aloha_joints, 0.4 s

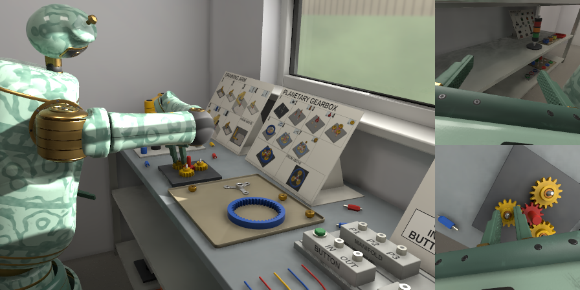R joints 103 0 -91 88 -137 93 23, 530 112 806, 24 19 -95, 63 -78 0, 22. L joints -33 20 20 88 164 -89 59, 232 310 607, 69 -72 -7, -71 -66 -25, 110. Torso joints 163. Base. Camera 24 -1100 1276, 45 84 -30, 88 -47 1
[-0.576, 0.343, 0.343, 1.537, 2.858, -1.555, 1.027, 1.00, 1.790, 0.005, -1.583, 1.533, -2.383, 1.616, 0.397, 0.20, 0.163, 0.000, 0.000, 0.000]

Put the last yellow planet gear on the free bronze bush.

[-0.576, 0.343, 0.344, 1.537, 2.858, -1.555, 1.027, 1.00, 1.792, 0.005, -1.583, 1.538, -2.385, 1.621, 0.409, 0.34, 0.163, 0.000, 0.000, 0.000]
